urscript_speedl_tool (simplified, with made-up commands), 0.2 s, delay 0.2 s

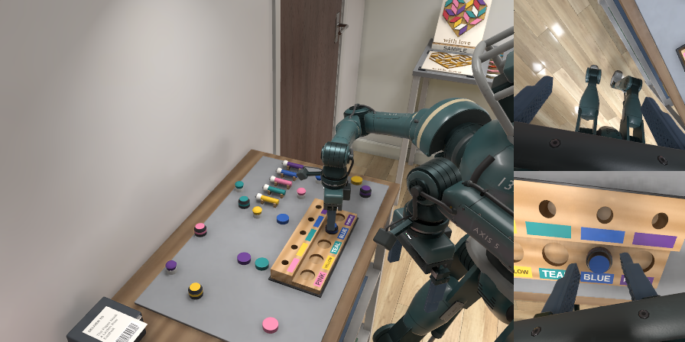R 181 844 1005, 0 100 0, 13 0 99, 51. L 254 626 578, 0 100 0, -28 0 96, 110. Base. Camera 913, -1 56 83, 100 3 0

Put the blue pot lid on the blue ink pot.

right: speedl(in_tool([0.171, 0.042, 0.013, 0.00, -0.01, 0.54]), a=5)
right: rq_move(138)
left: speedl(in_tool([0.000, 0.000, 0.000, 0.00, 0.00, 0.00]), a=5)
left: rq_move(0)
set_base([0.000, 0.000, 0.00])
